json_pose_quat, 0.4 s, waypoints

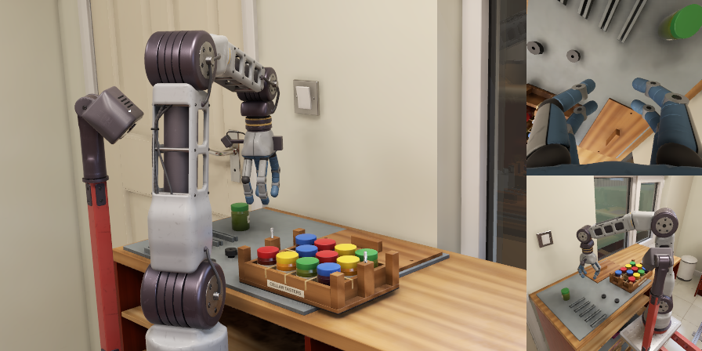R 669 231 130, 0 -1 -100, 80 60 -1, 52, tips 18 -34 147, 18 34 146, -18 34 146, -18 -35 146. Base. Camera -418 -1314 601, 56 80 -22, 81 -58 -5
{"arm": {"position": [0.669, 0.231, 0.130], "rotation": [0.001, 0.447, 0.894, -0.005], "gripper": 0.052, "thumb": [0.018, -0.034, 0.147], "index": [0.018, 0.034, 0.146], "middle": [-0.018, 0.034, 0.146], "ring": [-0.018, -0.035, 0.146]}, "base": [0.000, 0.000, 0.000]}

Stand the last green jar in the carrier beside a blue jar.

{"arm": {"position": [0.703, 0.373, 0.105], "rotation": [0.000, 0.646, 0.764, 0.000], "thumb": [0.019, -0.034, 0.147], "middle": [-0.018, 0.035, 0.146]}}
